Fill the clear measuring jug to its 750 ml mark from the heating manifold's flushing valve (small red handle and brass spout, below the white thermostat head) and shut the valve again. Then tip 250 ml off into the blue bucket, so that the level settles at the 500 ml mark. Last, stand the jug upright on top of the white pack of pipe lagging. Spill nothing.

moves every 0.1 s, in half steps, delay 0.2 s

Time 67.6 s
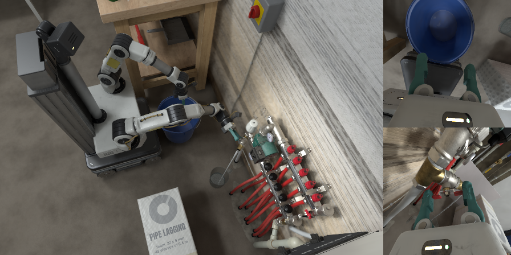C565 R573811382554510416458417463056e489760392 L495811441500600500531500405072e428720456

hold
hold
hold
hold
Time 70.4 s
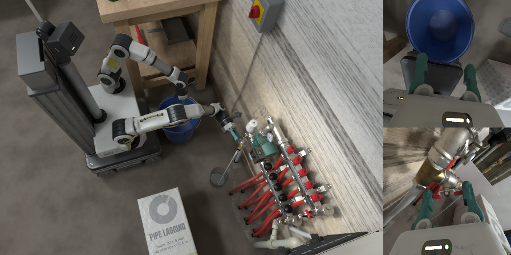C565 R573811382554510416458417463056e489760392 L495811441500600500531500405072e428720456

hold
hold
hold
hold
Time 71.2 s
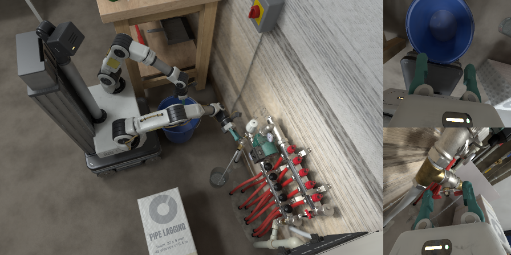C565 R573811382554509416458417464056e489760392 L495811441500600500531500405072e428720456

hold
hold
hold
hold
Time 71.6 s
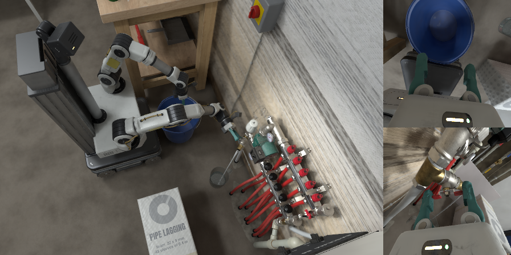C565 R573811382554509416458417464056e489760392 L495811441500600500531500405072e428720456

hold
hold
hold
hold
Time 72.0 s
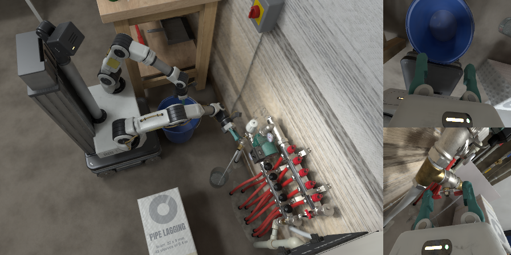C565 R573811382554509416458417464056e489760392 L495811441500600500531500405072e428720456

hold
hold
hold
hold
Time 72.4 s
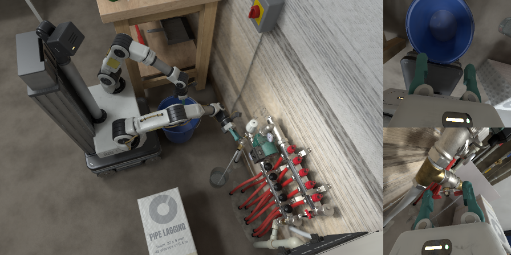C565 R573811382554509416458417464056e489760392 L495811441500600500531500405072e428720456

hold
hold
hold
hold
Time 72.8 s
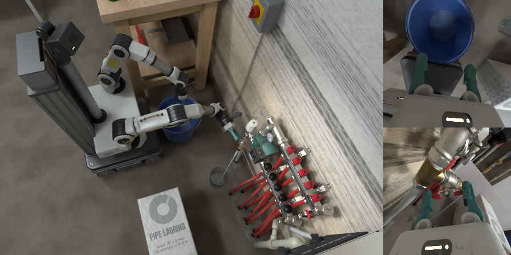C565 R573811382554509416458417464056e489760392 L495811441500600500531500405072e428720456

hold
hold
hold
hold
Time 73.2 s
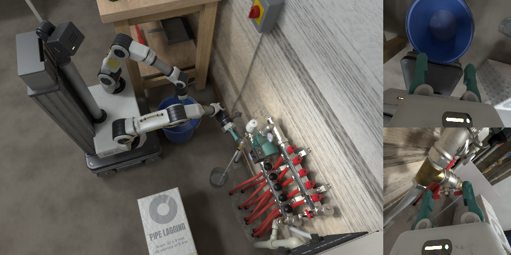C565 R573811382554509416458417464056e489760392 L495811441500600500531500405072e428720456

hold
hold
hold
hold
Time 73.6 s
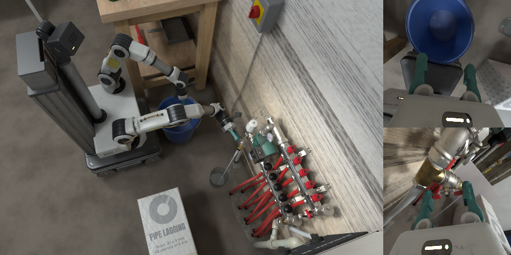C565 R573811382554509416458417464056e489760392 L495811441500600500531500405072e428720456

hold
hold
hold
hold
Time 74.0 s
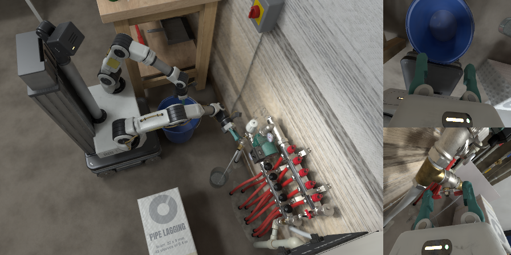C565 R573811382554509416458417464056e489760392 L495811441500600500531500405072e428720456

hold
hold
hold
hold
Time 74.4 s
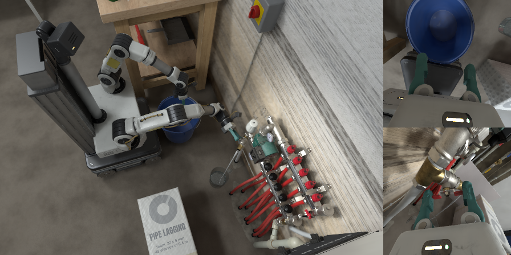C565 R573811382554509416458417464056e489760392 L495811441500600500531500405072e428720456

hold
hold
hold
hold
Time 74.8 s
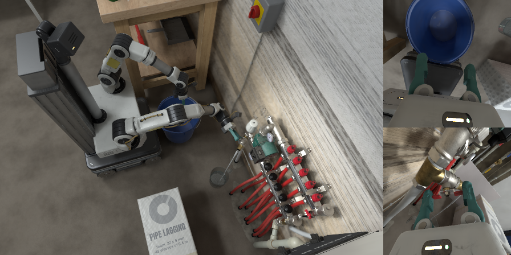C565 R573811382554509416458417464056e489760392 L495811441500600500531500405072e428720456

hold
hold
hold
hold
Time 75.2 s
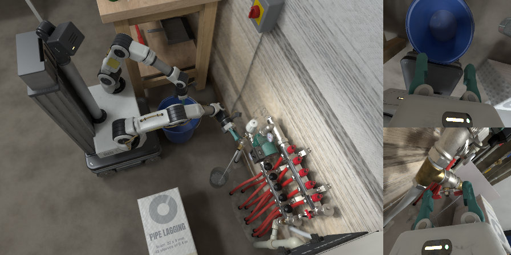C565 R573811382554509416458417464056e489760392 L495811441500600500531500405072e428720456

hold
hold
hold
hold
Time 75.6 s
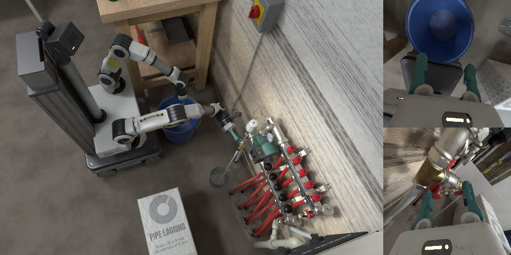C565 R573811382554509416458417464056e489760392 L495811441500600500531500405072e428720456

hold
hold
hold
hold
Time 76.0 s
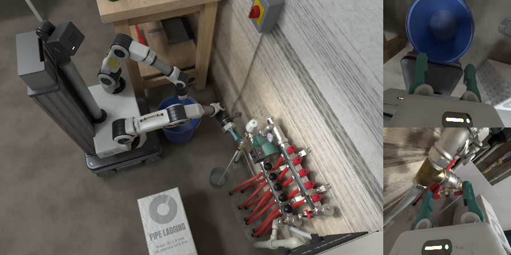C565 R573811382554509416458417464056e489760392 L495811441500600500531500405072e428720456

hold
hold
hold
hold
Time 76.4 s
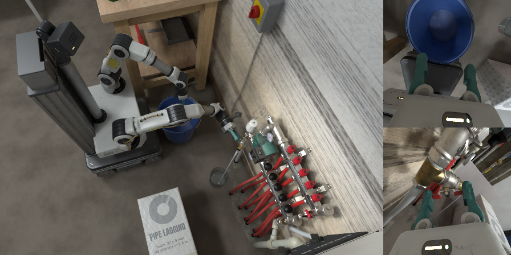C565 R573811382554509416458417464056e489760392 L495811441500600500531500405072e428720456

hold
hold
hold
hold
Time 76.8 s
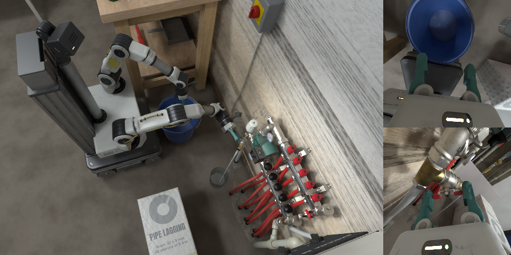C565 R573811382554509416458417464056e489760392 L495811441500600500531500405072e428720456

hold
hold
hold
hold
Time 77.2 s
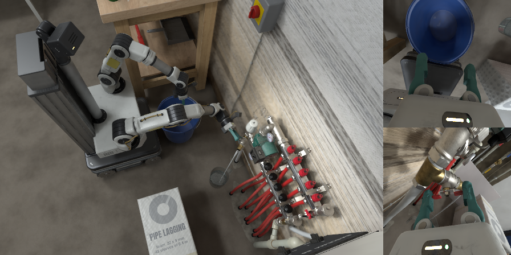C565 R573811382554509416458417464056e489760392 L495811441500600500531500405072e428720456

hold
hold
R499492498499502496500
R499492498509500490500
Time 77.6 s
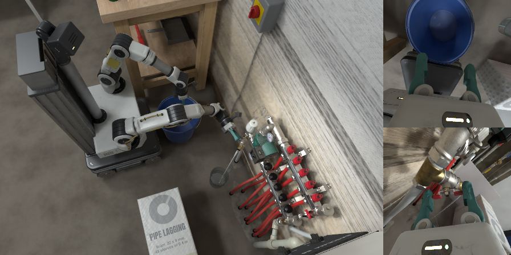C565 R573811382554509416458417464056e489760392 L495811441500600500531500405072e428720456

R499492498522496483500
R499492498530494477500e499478475
R500494500532494478500
R500494500532494478500
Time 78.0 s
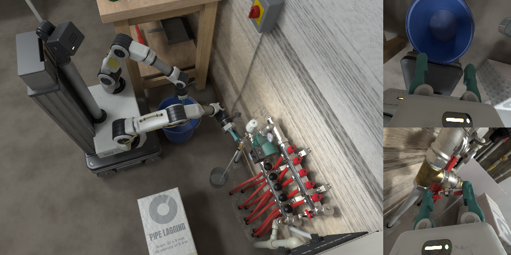C565 R573811382557514419453425454056e489758390 L495811441500600500531500405072e428720456

R500494500533494479500
R501494498533492479500
R501494498533492480500
R500494500533492480500
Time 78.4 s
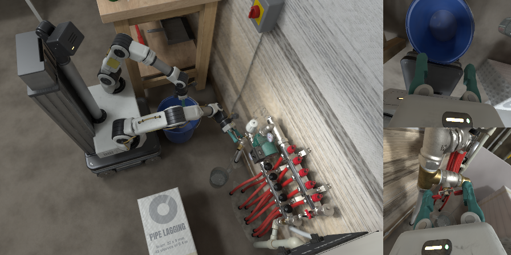C565 R573811382563522425446443438056e487753385 L495811441500600500531500405072e428720456

R500494500530492482500
R500494500520494487500
R500494500511496493500
hold
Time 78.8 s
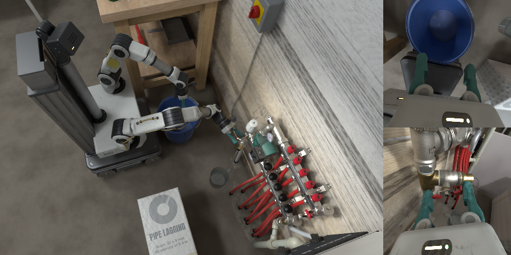C565 R573811382568527432443462427056e486749382 L495811441500600500531500405072e428720456

hold
hold
hold
hold
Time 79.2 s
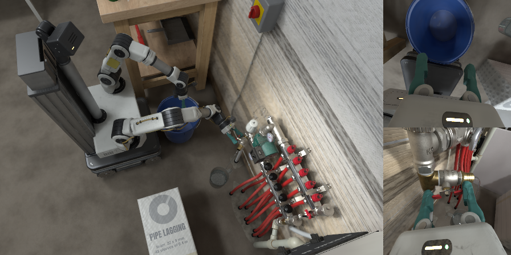C565 R573811382569527433443463427056e486749382 L495811441500600500531500405072e428720456

hold
hold
hold
hold
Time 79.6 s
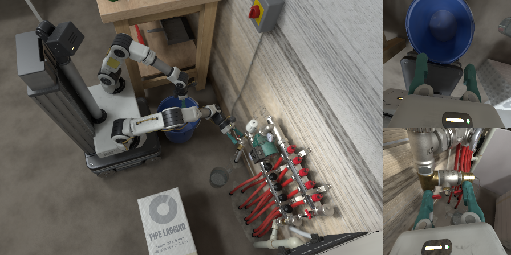C565 R573811382569527433443463427056e486749382 L495811441500600500531500405072e428720456

hold
hold
hold
hold
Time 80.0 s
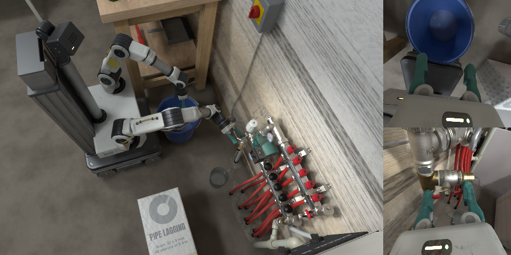C565 R573811382569527433443463427056e486749382 L495811441500600500531500405072e428720456

hold
hold
hold
hold
